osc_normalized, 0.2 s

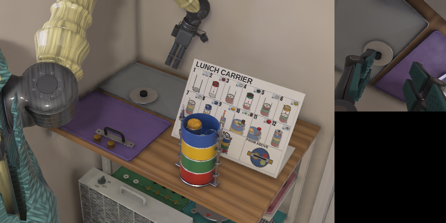R 659 -674 1084, 14 31 -94, -90 44 1, 55. Base. Camera -882 -269 1985, 79 -20 -59, -23 -97 2

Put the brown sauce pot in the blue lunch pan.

[0.077, -0.298, -0.185, -0.003, -0.008, 0.110, 0.02, 0.000, 0.000, 0.000]
